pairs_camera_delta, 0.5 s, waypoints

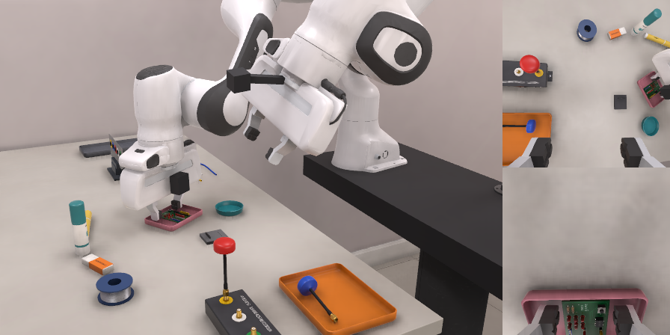R -174 84 1020, 2 94 33, 54 -29 79, 47. L 18 -37 733, -51 82 25, -44 -50 75, 60. Camera 425, -1 -95 -32

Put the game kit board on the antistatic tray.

R: position x=+12 y=-75 z=-13 rotation rx=-5.3 ry=-1.8 rz=+5.5 | L: position x=-1 y=+0 z=+0 rotation rx=+0.2 ry=+0.1 rz=+0.2
